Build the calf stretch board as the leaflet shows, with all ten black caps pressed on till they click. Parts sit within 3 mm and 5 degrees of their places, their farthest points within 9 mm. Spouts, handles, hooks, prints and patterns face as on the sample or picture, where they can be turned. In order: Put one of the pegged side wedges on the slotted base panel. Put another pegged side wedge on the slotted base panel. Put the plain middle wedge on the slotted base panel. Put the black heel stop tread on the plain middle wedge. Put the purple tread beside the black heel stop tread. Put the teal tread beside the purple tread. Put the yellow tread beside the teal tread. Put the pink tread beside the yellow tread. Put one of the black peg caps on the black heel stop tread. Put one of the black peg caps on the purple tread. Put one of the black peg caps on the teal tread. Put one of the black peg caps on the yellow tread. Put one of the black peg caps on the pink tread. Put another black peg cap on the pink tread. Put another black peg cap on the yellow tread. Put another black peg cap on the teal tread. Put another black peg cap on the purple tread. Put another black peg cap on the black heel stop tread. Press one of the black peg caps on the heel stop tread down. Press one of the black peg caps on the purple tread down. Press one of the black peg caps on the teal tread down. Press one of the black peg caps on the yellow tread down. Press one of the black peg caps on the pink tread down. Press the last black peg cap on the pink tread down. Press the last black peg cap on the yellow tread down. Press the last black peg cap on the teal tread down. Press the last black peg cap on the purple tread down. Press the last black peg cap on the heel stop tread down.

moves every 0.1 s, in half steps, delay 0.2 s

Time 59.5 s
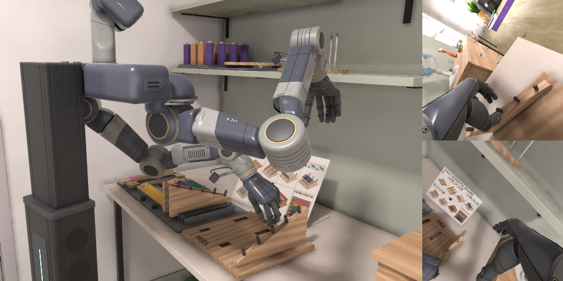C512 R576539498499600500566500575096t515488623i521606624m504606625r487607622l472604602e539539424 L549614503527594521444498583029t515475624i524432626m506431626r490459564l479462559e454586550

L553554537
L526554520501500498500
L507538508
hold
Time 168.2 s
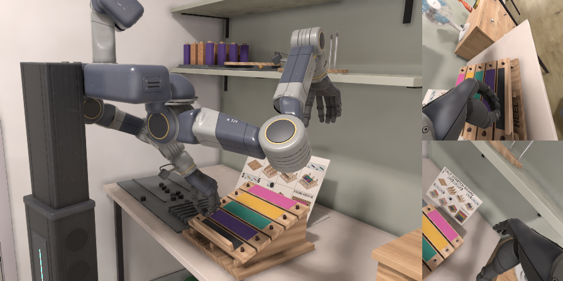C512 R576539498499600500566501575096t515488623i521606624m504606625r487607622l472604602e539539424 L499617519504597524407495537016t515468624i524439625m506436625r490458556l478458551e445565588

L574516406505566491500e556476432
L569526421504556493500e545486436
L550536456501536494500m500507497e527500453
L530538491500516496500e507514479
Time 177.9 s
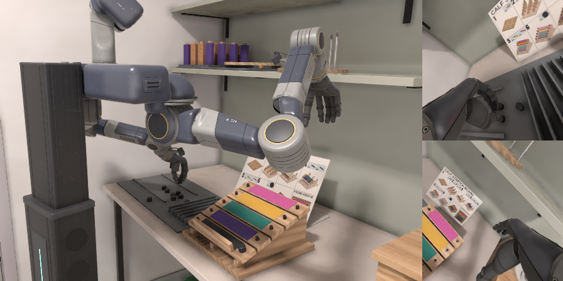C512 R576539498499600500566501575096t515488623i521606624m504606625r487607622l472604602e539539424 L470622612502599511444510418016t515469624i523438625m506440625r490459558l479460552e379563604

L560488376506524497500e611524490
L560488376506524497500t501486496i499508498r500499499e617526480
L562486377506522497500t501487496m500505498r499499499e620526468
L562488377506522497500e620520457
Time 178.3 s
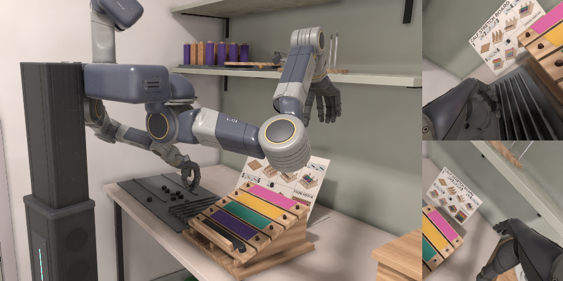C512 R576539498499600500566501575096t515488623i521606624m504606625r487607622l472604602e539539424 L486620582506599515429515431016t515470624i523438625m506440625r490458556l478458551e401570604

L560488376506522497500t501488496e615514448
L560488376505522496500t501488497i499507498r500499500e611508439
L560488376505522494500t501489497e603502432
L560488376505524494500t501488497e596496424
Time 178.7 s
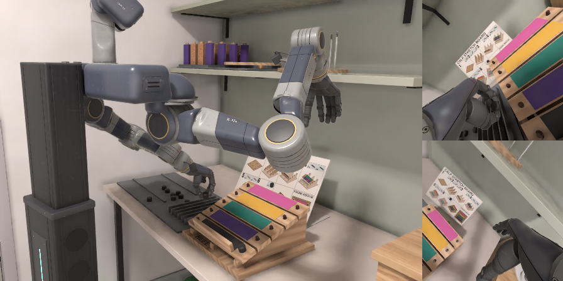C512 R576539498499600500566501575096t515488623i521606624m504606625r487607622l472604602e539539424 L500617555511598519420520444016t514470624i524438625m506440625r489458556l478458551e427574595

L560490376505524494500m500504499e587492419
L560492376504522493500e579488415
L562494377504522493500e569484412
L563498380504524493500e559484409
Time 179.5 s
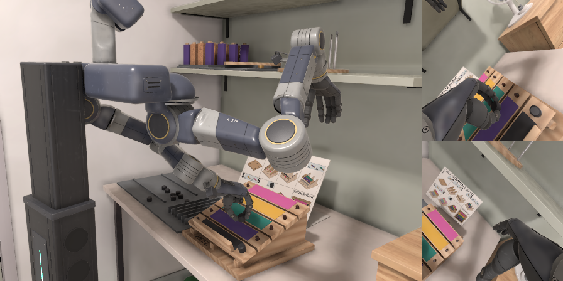C512 R576539498499600500566501575096t515488623i521606624m504606625r487607622l472604602e539539424 L529615502525595521408530475016t514470624i524438625m506439626r490457556l478458551e462570558

L511528501
Lt502488497i498507498m500505498
hold
hold
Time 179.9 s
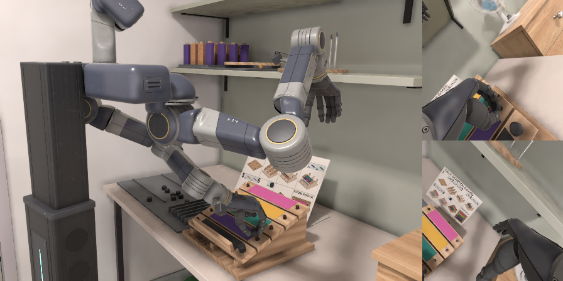C512 R576539498499600500566500575096t515488623i521606624m504606625r487607622l472604602e539539424 L536622494528594520407532480016t515470624i524438625m506439626r490457556l478458551e464571551

L503504504
L507508508
L507512508
L505514507
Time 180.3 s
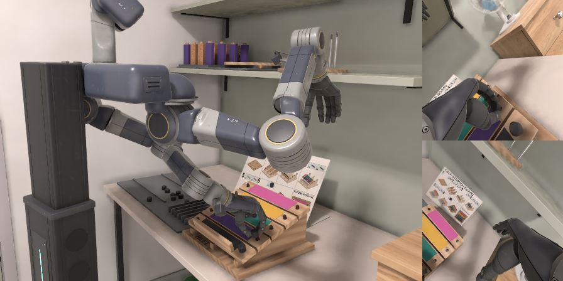C512 R576539498499600500566500575096t515488623i521606624m504606625r487607622l472604602e539539424 L536622495528594519407532481016t515470624i523438625m506440625r490457556l478458551e464571551

L503512504
L499506502
L497502501
hold
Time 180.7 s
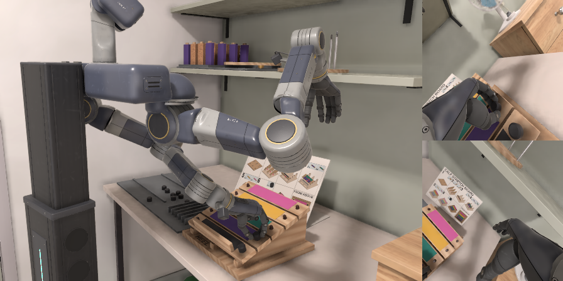C512 R576539498499600500566501575096t515488623i521606624m504606625r487607622l472604602e539539424 L538625496528594519407532481016t515470624i523438625m506440625r490457556l478458551e463572551

hold
hold
hold
hold
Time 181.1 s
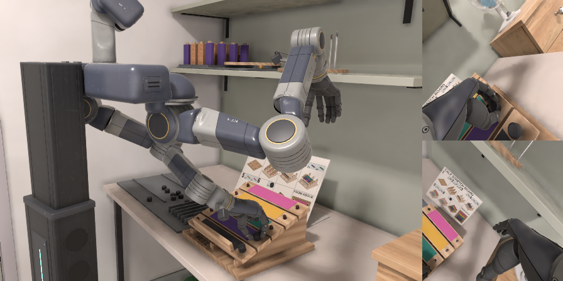C512 R576539498499600500566500575096t515488623i521606624m504606625r487607622l472604602e539539424 L538626496528594519407532481016t515470624i523438625m506440625r490457556l478458551e463572551

Lt500489497m500504498
hold
hold
L497500501t501494499i500503499m500502499
Lt501500500i500499500m500501500
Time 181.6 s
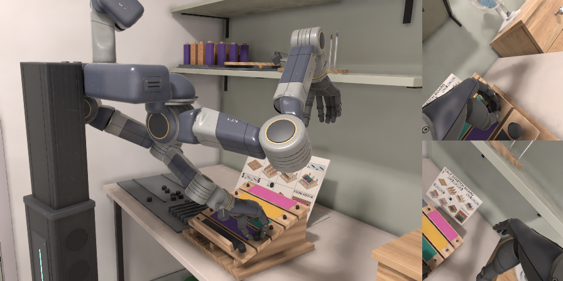C512 R576539498499600500566500575096t515488623i521606624m504606625r487607622l472604602e539539424 L538626496528594519407532481016t514470624i523438625m506439625r490457556l478458551e463572551

Lt501502500i500498500m500499500
Lt500503500i500497500m500497500
Lt500503500i500496500m500496500
L496496498t500506500i500494500m500492500r500501502l500501501
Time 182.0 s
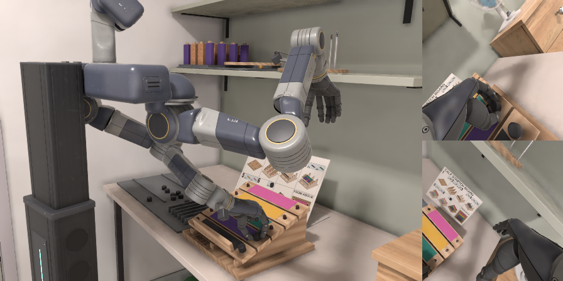C512 R576539498499600500566500575096t515488623i521606624m504606625r487607622l472604602e539539424 L538626496528594519407532481020t515472624i523436626m506438625r490457556l478458551e463573551

L496494498t500503500m500493500r500500504l500500503
L494488499r500501504l500501503
L484472501l501502506
L471458508500496500500r500503504
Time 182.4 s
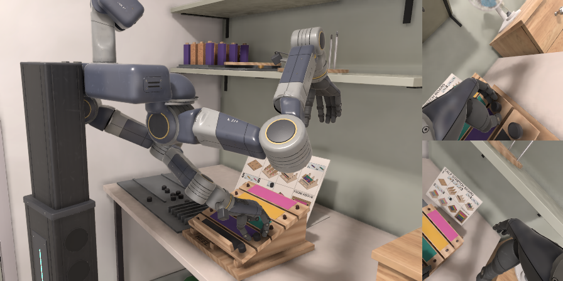C512 R576539498499600500566501575096t515488623i521606624m504606625r487607622l472604602e539539424 L538625496528594519407532481031t515477624i523430625m506430625r490457559l478459553e463572551

L451462538498488504500r500502504l500500503e494494537
L428474568497482505500r500501504l500500502e479502561
L416486591496476507500e464514574
L413496601495474506500r500500502e451522576
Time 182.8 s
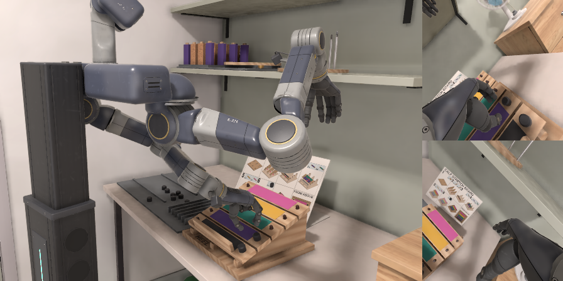C512 R576539498499600500566500575096t515488623i521606624m504606625r487607622l472604602e539539424 L530618501526594520408531475032t515476624i523430625m506429625r490460564l478460558e462571556

L412504603494474508500e442522576
L415506602494474508500e433522571
L415508602495474506500e425520569
L414510604495472506500e417516567
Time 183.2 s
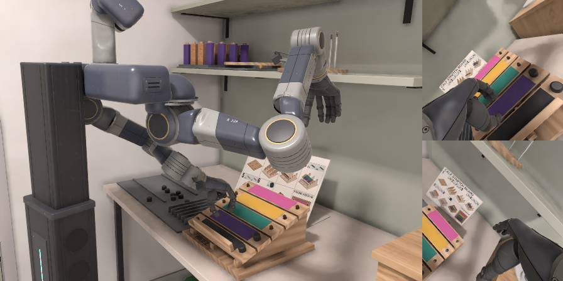C512 R576539498499600500566501575096t515488623i521606624m504606625r487607622l472604602e539539424 L512617523518596519413525457032t515476624i523430625m506429625r490460566l478461559e452575573

L416512605495472506500e409510565
L416512605495474506500e400504563
L414512604493474505500e392496559
L414510604493472505500e385488552
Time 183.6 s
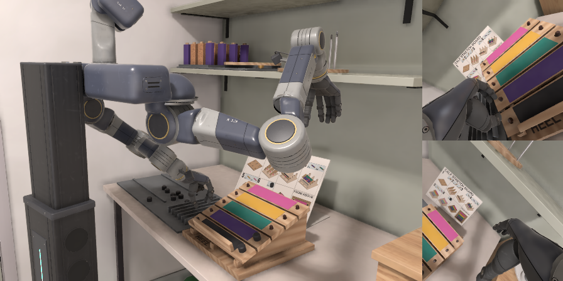C512 R576539498499600500566500575096t515488623i521606624m504606625r487607622l472604602e539539424 L494620545511598518423519440032t515476624i523430625m506429625r490460566l478461559e434579588

L416510605493472505500e378478544
L417512603494474503500e372468537
L417512603492474503500e369462526
L417512603492474503500e367456512
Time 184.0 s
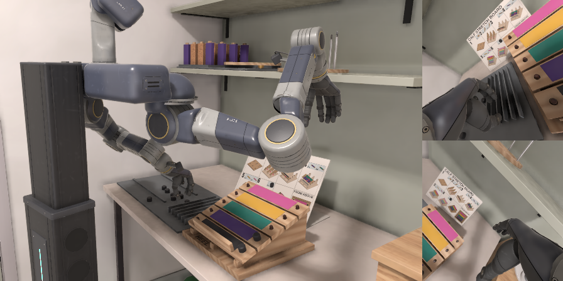C512 R576539498499600500566500575096t515488623i521606624m504606625r487607622l472604602e539539424 L475622568504599513436513424032t515476624i523430625m506429625r490460566l478461559e408576600

L417512603492474503500e372452499
L416514605492474503500e379450486
L414518604492472503500e390452477
L418522601493474501500e408456470
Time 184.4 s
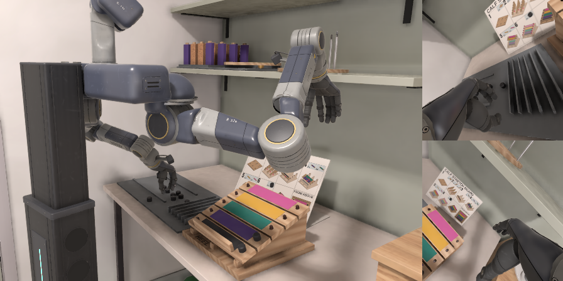C512 R576539498499600500566500575096t515488623i521606624m504606625r487607622l472604602e539539424 L457625590501600507451507413032t515476624i523430625m506429625r490460566l478461559e379567603

L424532593494476499500e426468468
L433540580494478499500e447482472
L458544550496486500500
L482542522
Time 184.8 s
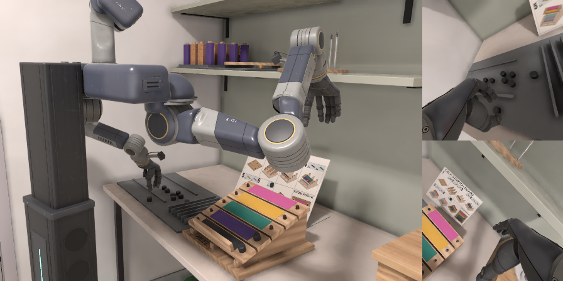C512 R576539498499600500566500575096t515488623i521606624m504606625r487607622l472604602e539539424 L440631611500600502469501405032t515476624i523430625m506429625r490460566l478461559e358558596

L495528504
hold
hold
hold
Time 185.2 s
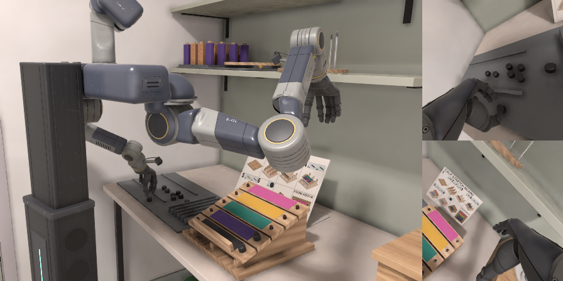C512 R576539498499600500566501575096t515488623i521606624m504606625r487607622l472604602e539539424 L437639616500600500473500404032t515476624i523430625m506429625r490460566l478461559e355559593

hold
hold
L501500498
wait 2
L498498499
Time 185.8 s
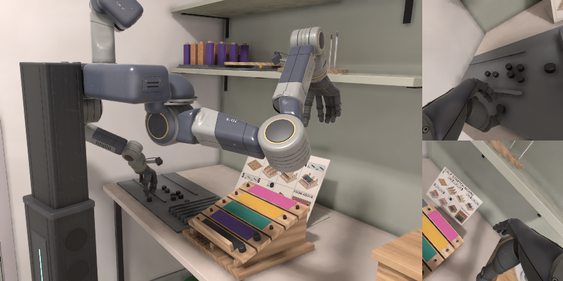C512 R576539498499600500566500575096t515488623i521606624m504606625r487607622l472604602e539539424 L437639616500600500473500404032t515476624i523430625m506429625r490460566l478461559e355560593

hold
L498502499
L496518498500498500500
L496534495
L496530495
L498518499
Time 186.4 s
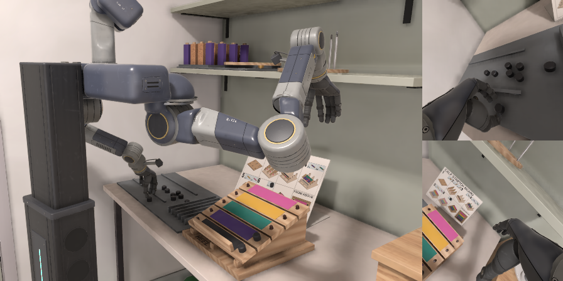C512 R576539498499600500566500575096t515488623i521606624m504606625r487607622l472604602e539539424 L437641615500600500473500404032t515476624i523430625m506429625r490460566l478461559e356561593

L498508499501500498500
hold
hold
hold
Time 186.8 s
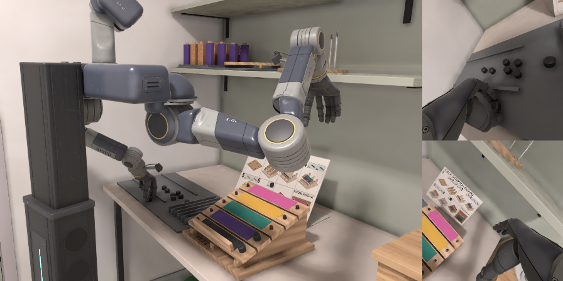C512 R576539498499600500566501575096t515488623i521606624m504606625r487607622l472604602e539539424 L437645615500600500473500404032t515476624i523430625m506429625r490460566l478461559e356564592

Lt500495500i500505500m500505500
L497498501
Li500505500m500505500
Lt500496500i500506500m500505500
Lm500505500
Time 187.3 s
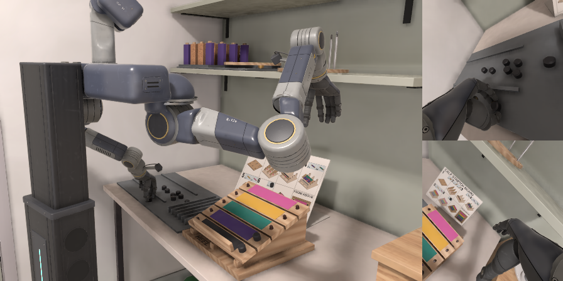C512 R576539498499600500566501575096t515488623i521606624m504606625r487607622l472604602e539539424 L436645615500600500473500404023t515472624i523434626m506434625r490460566l478461559e356564592

L499492497t500499500e503492506
L499470497t501490497i499505498m500504498r500500499e500478509
L504448493t502480494i499509497m500508496r500500497l501500497e499472511
L527434469502508501500t503478493i499509497e513480518
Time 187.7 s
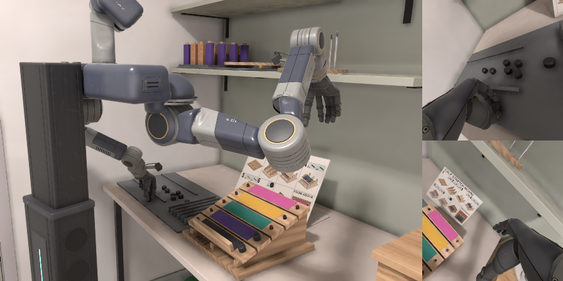C512 R576539498499600500566500575096t515488623i521606624m504606625r487607622l472604602e539539424 L437644615500600500473500404019t515472625i524438626m506438626r490460566l478461559e356563592

L556430441504516500500t502480494i499510497m499509497r500500497e539492529
L576440420507522499500t502482495r500500497l501499498e566510537
L586456409509524500500t502484495i498509497m500508497l501499498e590528540
L590470405509526500500t501486496m500507497r500500497l500499498e611540533
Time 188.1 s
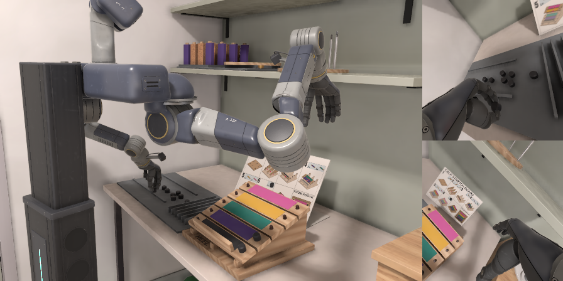C512 R576539498499600500566500575096t515488623i521606624m504606625r487607622l472604602e539539424 L445630607500600503466503406016t515469624i524438626m506438625r490460562l479461556e359559596

L591474403507526499500t501488497i498507498m500506498r500499497l500500498e623542524
L589478402507526499500t501490497i499506498m500505498l500500498e631542512
L589482402508526497500t501490497m500504498r500499498l500499498e636538499
L592484402509526496500t501491497i499505498r500499498l500499498e638530486
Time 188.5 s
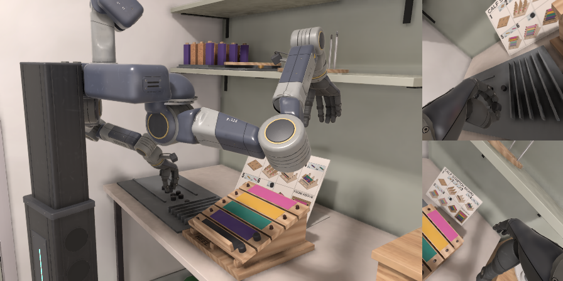C512 R576539498499600500566501575096t515488623i521606624m504606625r487607622l472604602e539539424 L465623586501600509448508415016t515469624i524438626m506438626r490460559l479460554e382566603

L590486401508528497500t501491498i499505499e634524473
L590486401508528497500t501490497r500499499l500499499e628516463
L589486402507526495500t501487496i499507498m500505498e621506455
L589484402507526495500r499499499e613498448
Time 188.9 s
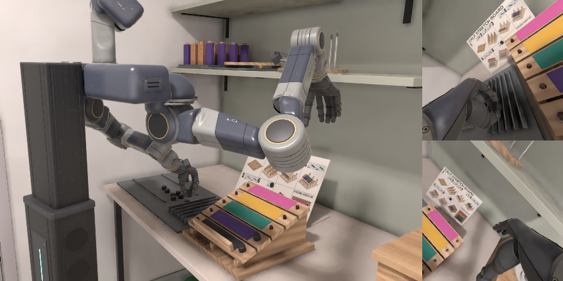C512 R576539498499600500566501575096t515488623i521606624m504606625r487607622l472604602e539539424 L485620565505599515433514427017t515470624i524438626m506438625r490459557l478459551e412574601

L589484402507528495500t501488497r499499499e604492444
L589486402507528495500e595488439
L589486402506526492500e588482435
L589484402506526492500e578480433
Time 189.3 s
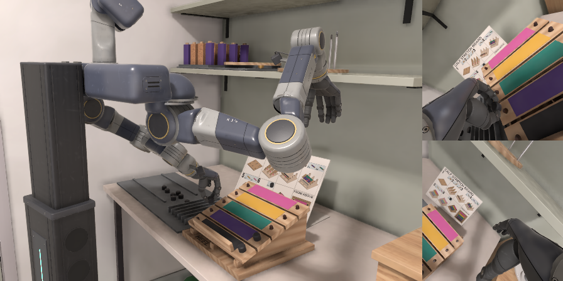C512 R576539498499600500566501575096t515488623i521606624m504606625r487607622l472604602e539539424 L506617544511598519420520443016t515470624i524438626m506438625r490458556l478458551e437574589

L589486402506528492500e570476431
L590488405505528491500e562474429
L592488406505528491500e554476427
L589492411504526493500t501489497r500499500e546478425
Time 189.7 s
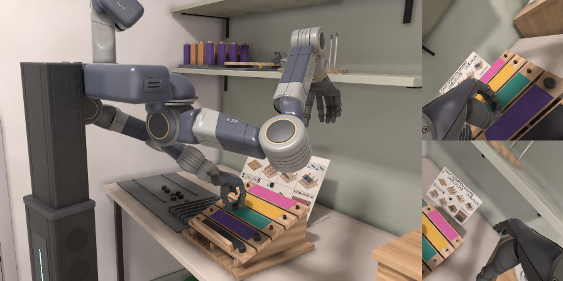C512 R576539498499600500566501575096t515488623i521606624m504606625r487607622l472604602e539539424 L526614523519596521412526461016t515470624i524438625m506438625r490457556l478458551e455569574

L582498421504522493500e535482428
L561510448502516492500e521490448
L538520475500510496500
L516514495499506497500
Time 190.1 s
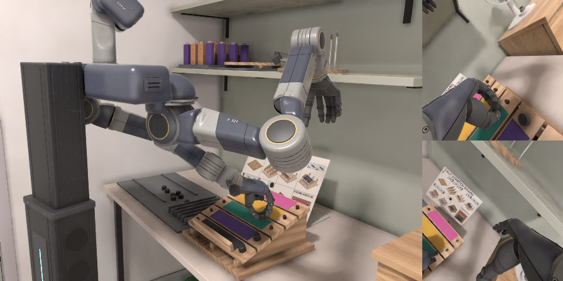C512 R576539498499600500566501575096t515488623i521606624m504606625r487607622l472604602e539539424 L545613505526594521408531477017t515470624i524438625m506438625r490457556l478458551e465565558

L504504502
hold
hold
hold
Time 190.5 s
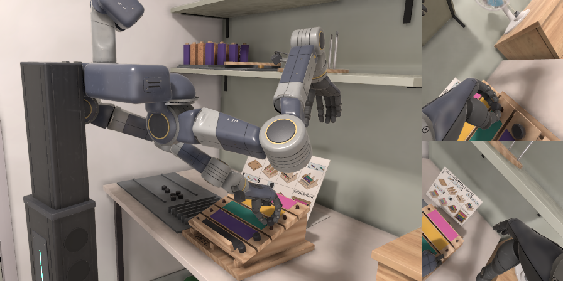C512 R576539498499600500566501575096t515488623i521606624m504606625r487607622l472604602e539539424 L549616503528594519407532480017t515470624i524438625m506438625r490457556l478458551e466565554

hold
L496498500
hold
hold
hold
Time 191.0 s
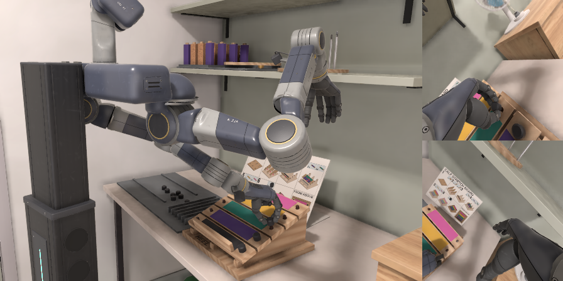C512 R576539498499600500566500575096t515488623i521606624m504606625r487607622l472604602e539539424 L549616503528594519407532480017t515470624i524438625m506438625r490457556l478458551e466565554

L499506502
L501514503
L501518503
L501516503
L501512503
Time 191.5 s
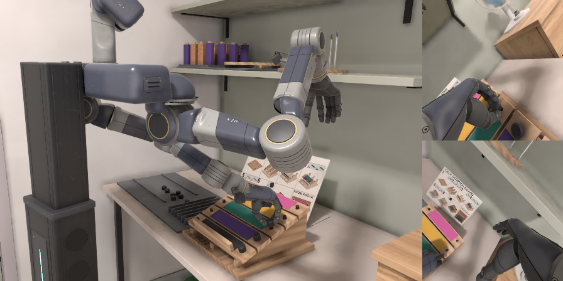C512 R576539498499600500566500575096t515488623i521606624m504606625r487607622l472604602e539539424 L549618504528594519407532480017t515470624i524438625m506438625r490457556l478458551e466566554

L500506500
L498502499
hold
hold
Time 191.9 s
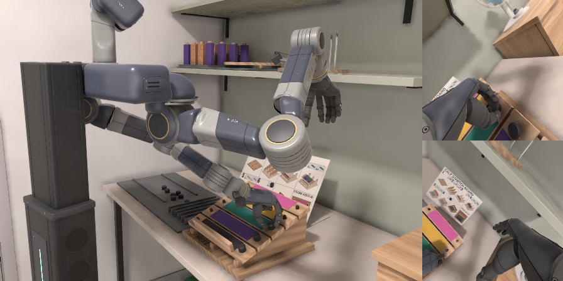C512 R576539498499600500566500575096t515488623i521606624m504606625r487607622l472604602e539539424 L550620504528594519407532480016t515470624i524439625m506438625r490457556l478458551e465567553

L497504501502500501500t501494498i499503499m500502499
Lt501500500i500500501m500501500
Lt500501500i500498500m500498500
L497502501t500503500i500497500m500497500
L497500501t500504500i500496499m500496500
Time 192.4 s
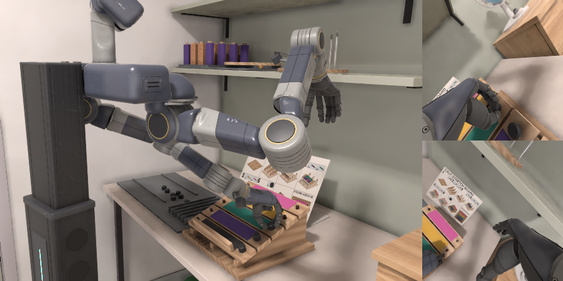C512 R576539498499600500566500575096t515488623i521606624m504606625r487607622l472604602e539539424 L550620504528594520407532481018t515471624i524438626m506438625r490457556l478458551e466567553

Lt500506500i500493500m500493500r500501502l500501501
L496494498t500504500r500500504l501502505
L493486496r500501504l500501503
L488468494l501502505
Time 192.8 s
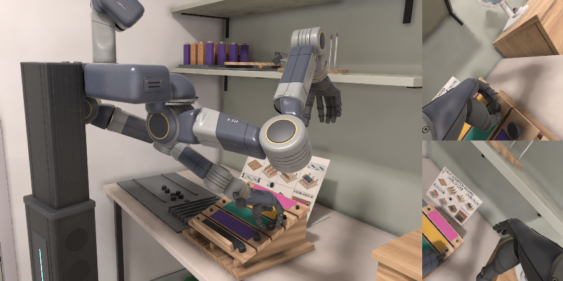C512 R576539498499600500566501575096t515488623i521606624m504606625r487607622l472604602e539539424 L550621504528594520407532480029t515476624i524432625m506432625r490457557l478459552e466567553

L479452498r500503504l501501504
L457448525497492501500r500502504e496484538
L435452559496486503500r500501504e485488564
L425472587497482505500i499500500l500500502e469502576
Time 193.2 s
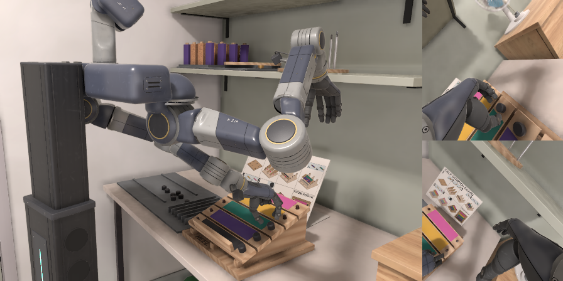C512 R576539498499600500566500575096t515488623i521606624m504606625r487607622l472604602e539539424 L546613504528594520407532480033t515477624i524430626m506429625r490459562l479461558e466565554

L422492601496478507500r500500502e456512581
L424506607495476506500e447514580
L426512608495478506500
L427514609496478507500
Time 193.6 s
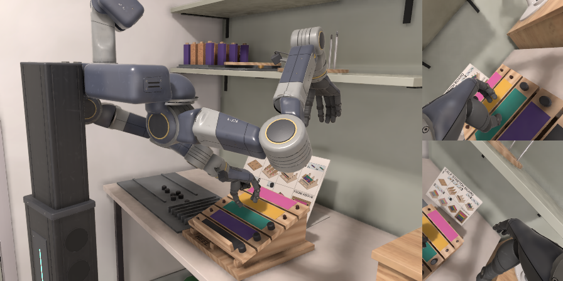C512 R576539498499600500566500575096t515488623i521606624m504606625r487607622l472604602e539539424 L531609523522595520410528466033t515477624i523429626m506429625r490460566l478461560e459565571

L426518610496478507500e423516570
L428520611495476504500e416510566
L429520610494476503500e408510560
L430520608495478504500e402508553
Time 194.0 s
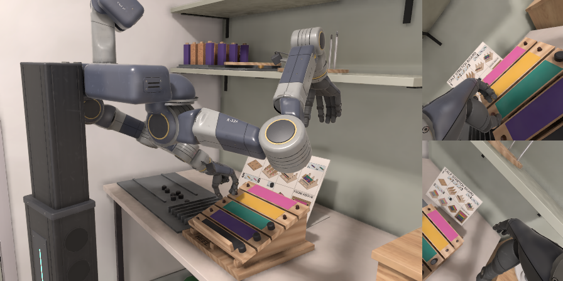C512 R576539498499600500566500575096t515488623i521606624m504606625r487607622l472604602e539539424 L515612546515597520416523450033t515477624i523429626m506429625r490460566l478461560e444569587

L430520608495478506500e399504546
L429520610493478505500e396498538
L429520610494478503500e394494530
L429520610495478502500e397490520
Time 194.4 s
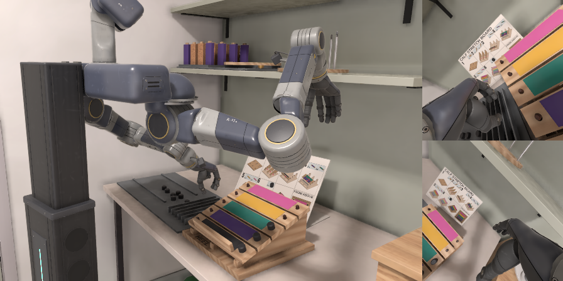C512 R576539498499600500566500575096t515488623i521606624m504606625r487607622l472604602e539539424 L502616567510598517424519438033t515477624i523429626m506429625r490460566l478461560e422571599

L430520608495478502500e398488514
L429520610494478503500e402488505
L429518610494478503500e408486499
L429518610493478501500e415482494
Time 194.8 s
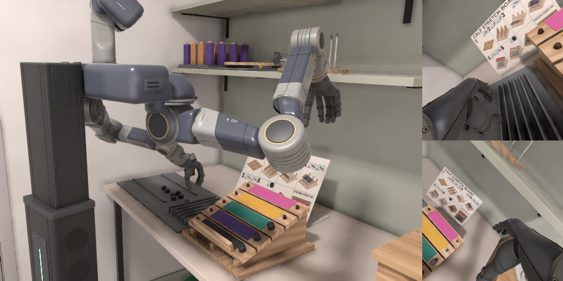C512 R576539498499600500566500575096t515488623i521606624m504606625r487607622l472604602e539539424 L485622594505599513437513424033t515477624i523429626m506429625r490460566l478461560e398569604

L429520610493478501500e426482491
L429522610495478502500e438486488
L430522608493478501500e450488487
L432522609493478501500e461490489
